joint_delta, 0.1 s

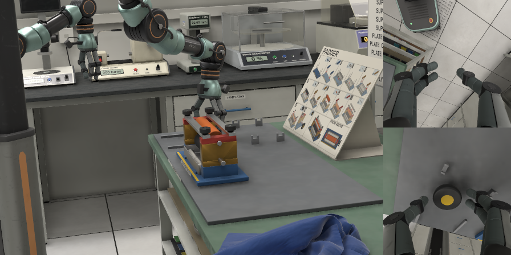R joints 30 -6 45 -4 -83 100, 518 -177 868, -15 1 -99, -10 -100 0, 73, tips 0 -46 145, 12 45 147, -12 45 147. L joints 2 8 112 9 -113 -97, 414 271 1016, 0 0 -100, 19 98 0, 36, tips 0 27 145, 12 -26 147, -12 -25 146. Torso joints 924. Base. Camera -958 -1512 1332, 71 67 -23, 68 -73 -5

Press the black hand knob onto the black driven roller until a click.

R503501490501509500501t500500500i500501500m500500500 L500500500500500500499t500500500i500500500m500500499 B500500500
